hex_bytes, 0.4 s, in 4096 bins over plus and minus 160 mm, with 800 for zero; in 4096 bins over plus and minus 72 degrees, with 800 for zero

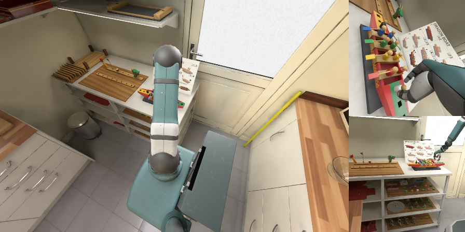R -10 745 701, 17 99 2, -17 1 99, 14, tips 15 27 124, 15 68 125, 7 44 72. Base. Head -65 55. Camera 1671, 0 82 57, 100 0 0

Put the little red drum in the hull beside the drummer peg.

7469194D07FF7FF7FAD8D8008008008008008008007FD80C800800800800800
